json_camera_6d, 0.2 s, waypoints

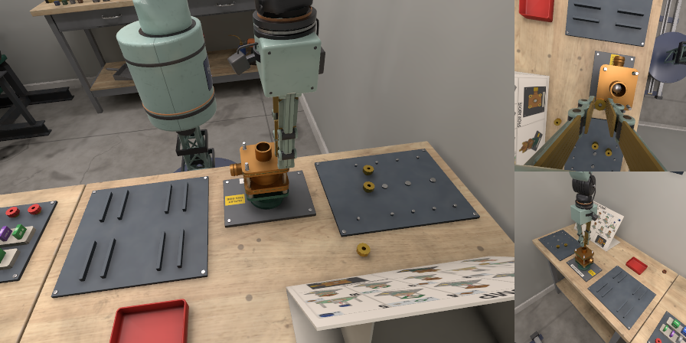R 55 -39 585, 7 70 71, -11 -70 71, 27. Camera 563, -7 -70 -71
{"arm": {"position": [0.055, -0.039, 0.585], "rotation": [-0.991, 0.128, -0.035, -0.115, -0.698, 0.707], "gripper": 0.027}}

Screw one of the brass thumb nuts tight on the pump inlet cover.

{"arm": {"position": [0.056, -0.039, 0.585], "rotation": [-0.994, 0.109, -0.018, -0.090, -0.702, 0.706], "gripper": 0.032}}
